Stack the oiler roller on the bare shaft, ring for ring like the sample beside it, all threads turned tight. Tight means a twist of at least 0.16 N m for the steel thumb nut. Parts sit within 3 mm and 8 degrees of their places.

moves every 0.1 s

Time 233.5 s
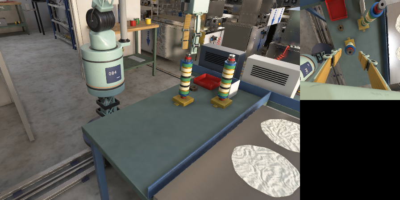C531 R548569498500600500535500406083e475407550

R481465514
R476468517
R478475516
R482482513
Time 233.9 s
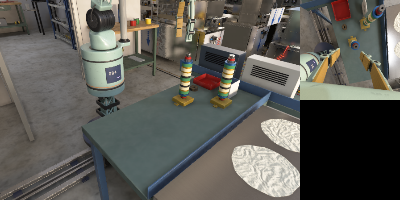C531 R540556504501600499535499406090e461401559

R488489509
R495496503
hold
hold
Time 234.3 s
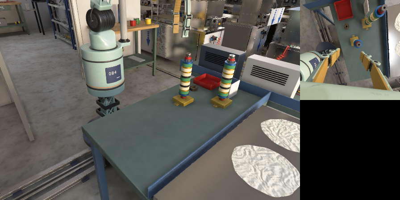C531 R536553507500600499535499406090e458399562

hold
hold
hold
hold
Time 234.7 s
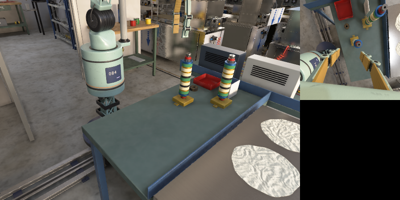C531 R536553506500600500535500406090e458399562

hold
hold
hold
hold
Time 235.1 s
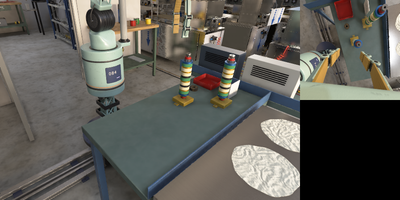C531 R536553506500600500535500406090e458399562

hold
hold
hold
hold
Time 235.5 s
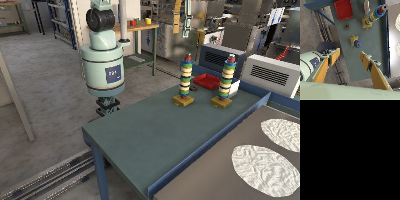C531 R536553506500600500535500406090e458399562

done
